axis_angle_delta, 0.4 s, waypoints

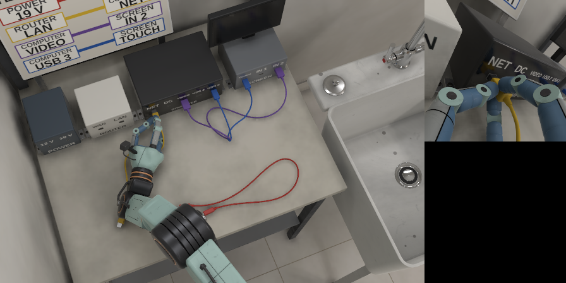R 684 -18 52, 79 -61 -4, -61 -80 2, 4, tips 0 -4 144, 12 6 146, -12 5 146. Base. Camera 83 145 1454, 31 -18 -93, -48 -88 1

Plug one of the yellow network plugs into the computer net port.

position: 0.8 -0.3 0.0; rotation: 0.19 -0.12 0.97 1.5; gripper: 0.0; thumb: 0.0 0.8 -0.5; index: -1.6 -0.8 -0.9; middle: 1.6 -0.7 -0.9
base: 0.0 0.0 0.0
